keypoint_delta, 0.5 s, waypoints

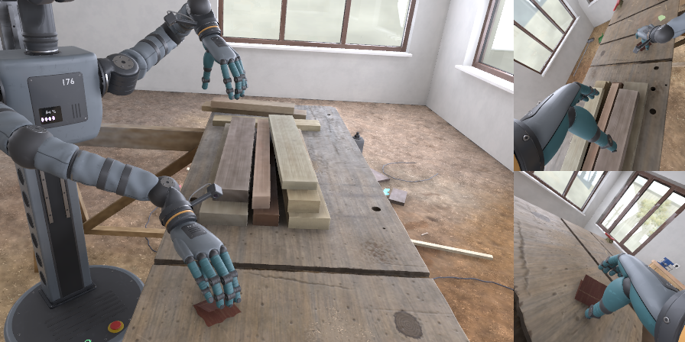R -41 514 569, 28 89 -35, 54 -45 -71, 86, tips 11 -5 124, 21 96 126, 4 96 126, -12 96 122, -28 96 107. L -87 266 1053, 0 100 0, -70 0 72, 96, tips 15 12 123, 21 -106 124, 4 -106 125, -13 -107 122, -28 -104 102. Camera 553, 2 43 90, 100 -5 0

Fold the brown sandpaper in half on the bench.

R497482508448483600467567575t500500500i501500500m500500500r500500500l500501500 L500500500500500500500500500
